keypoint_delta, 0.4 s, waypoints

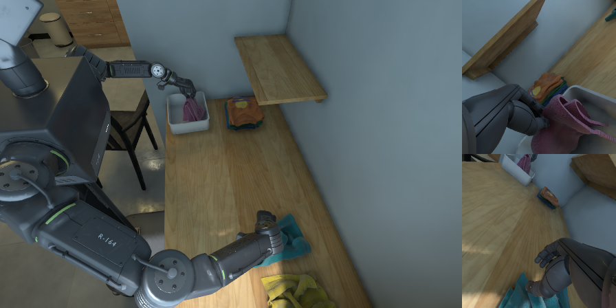R 114 791 298, 0 100 0, 15 0 99, 34, tips 13 16 104, 18 63 105, 3 63 105, -10 63 102, -23 64 92. L -191 723 940, 24 97 1, -97 24 -3, 2, tips 15 -30 105, 19 -46 107, 5 -43 106, -11 -38 102, -23 -40 92. Base. Camera 864, 1 78 62, 100 -2 0

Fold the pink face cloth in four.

R501501500499499505498499496t500501500i500499500m500500499r500500500l500500500 L507467484478501496470507489t503465480i497524489m500511494r501500500 B500500500
